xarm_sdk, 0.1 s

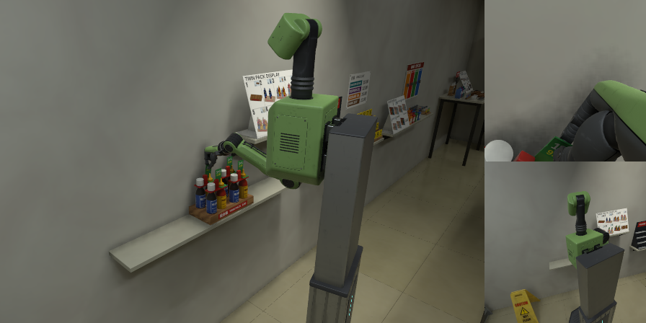R 575 -325 228, 29 -12 -95, 89 -34 31, 0, tips 15 40 124, 17 52 126, 7 45 63, -10 42 56. Base. Camera -258 984 844, 42 -83 -36, -89 -45 2
arm.set_servo_cartesian([575.1, -325.4, 227.6, 161.7, 0.2, 68.7])
arm.set_gripper_position(0)
arm.move_thumb(15.3, 40.1, 123.9)
arm.move_index(17.1, 51.9, 125.5)
arm.move_middle(6.6, 44.7, 63.2)
arm.move_ring(-9.9, 42.2, 56.2)
base.move(0.0, 0.0, 0.0)

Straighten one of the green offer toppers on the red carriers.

arm.set_servo_cartesian([575.0, -325.2, 227.6, 161.7, 0.2, 68.6])
arm.move_thumb(16.3, 45.1, 121.9)
arm.move_index(17.1, 45.9, 123.5)
arm.move_middle(6.6, 44.7, 63.1)
arm.move_ring(-9.9, 41.4, 56.5)
